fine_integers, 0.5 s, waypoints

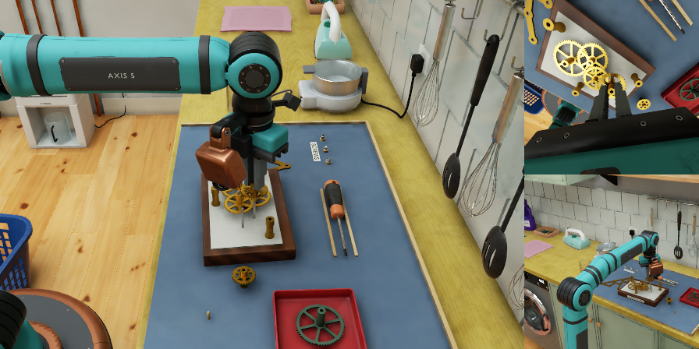R 669 0 137, 0 0 -100, 78 -63 0, 12. Camera 654 -714 694, 3 79 -61, 100 -4 1
66910,12,13692,-28350,-13514,11,1198

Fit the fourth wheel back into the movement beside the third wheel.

66981,1,13404,-28348,-13512,4,896
